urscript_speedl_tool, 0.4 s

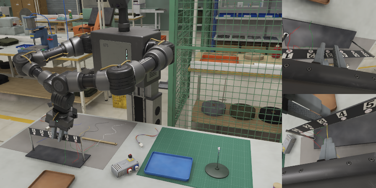R -377 638 1066, 8 70 -71, -93 31 20, 0. L -393 616 1002, -29 95 10, -90 -31 31, 22. Base. Camera 1537, -1 38 92, 100 3 0

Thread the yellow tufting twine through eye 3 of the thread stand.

speedl(in_tool([0.010, 0.001, 0.011, 0.00, 0.00, 0.00]), a=5) # right
rq_move(255) # right
speedl(in_tool([0.000, 0.001, 0.011, 0.00, 0.00, 0.00]), a=5) # left
rq_move(204) # left
set_base([0.000, 0.000, 0.000])
